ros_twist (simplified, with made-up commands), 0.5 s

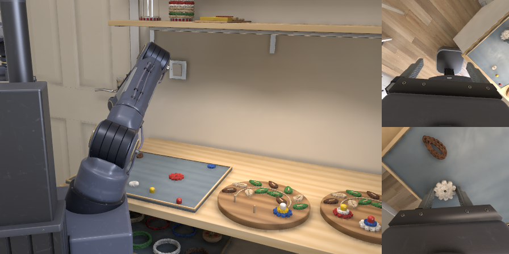R 513 -238 23, 0 0 -100, -91 -42 0, 56. L 431 112 291, 0 0 -100, 0 -100 0, 110. Base. Camera -940 -178 582, 93 -22 -28, -23 -97 2

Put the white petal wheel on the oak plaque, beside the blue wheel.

right_twist: {linear: {x: -0.004, y: -0.005, z: 0.044}, angular: {x: 0.00, y: 0.00, z: 0.00}}
right_gripper: {position: 0.048}
left_twist: {linear: {x: 0.000, y: 0.000, z: 0.000}, angular: {x: 0.00, y: 0.00, z: 0.00}}
left_gripper: {position: 0.110}
cmd_vel: {linear: {x: 0.000, y: 0.000}, angular: {z: 0.000}}
